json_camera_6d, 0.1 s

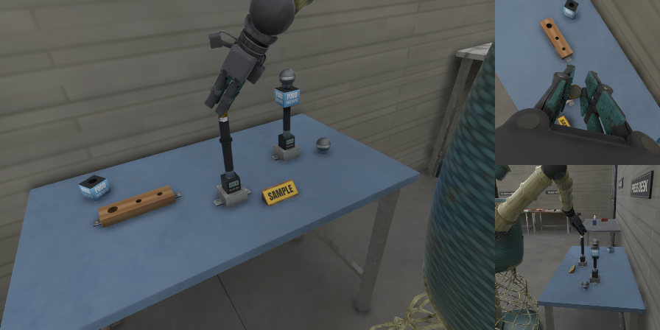R -67 -152 693, -49 61 62, 32 -53 79, 21. Base. Camera 526, -6 -85 -53
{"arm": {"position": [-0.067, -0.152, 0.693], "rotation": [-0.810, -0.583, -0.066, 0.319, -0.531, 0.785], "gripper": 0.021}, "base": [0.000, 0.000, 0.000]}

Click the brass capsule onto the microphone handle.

{"arm": {"position": [-0.067, -0.145, 0.698], "rotation": [-0.811, -0.581, -0.064, 0.319, -0.531, 0.785], "gripper": 0.009}, "base": [0.000, 0.000, 0.000]}
